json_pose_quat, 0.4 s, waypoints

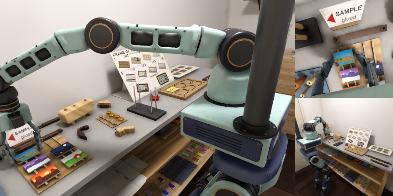R 570 459 34, 7 1 -100, 3 -100 0, 85. Base. Camera -164 573 477, 62 -66 -41, -75 -66 -6
{"arm": {"position": [0.570, 0.459, 0.034], "rotation": [0.002, -0.999, -0.014, -0.036], "gripper": 0.085}, "base": [0.000, 0.000, 0.000]}

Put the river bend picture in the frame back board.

{"arm": {"gripper": 0.064}}
